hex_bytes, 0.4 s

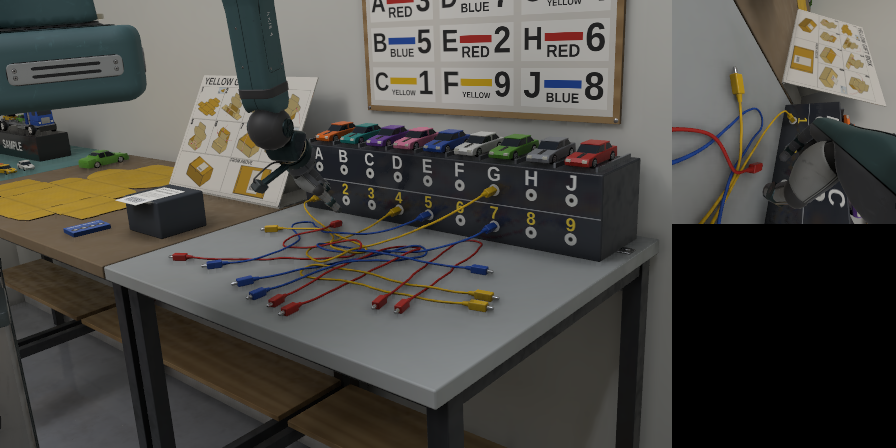R -32 356 1354, 60 79 11, -19 0 98, 23, tips 15 20 125, 15 73 125, 7 43 74. Base. Camera 407, -2 28 96, 100 7 0

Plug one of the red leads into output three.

8CE802919800800800C28800800800800800800800800800800800800
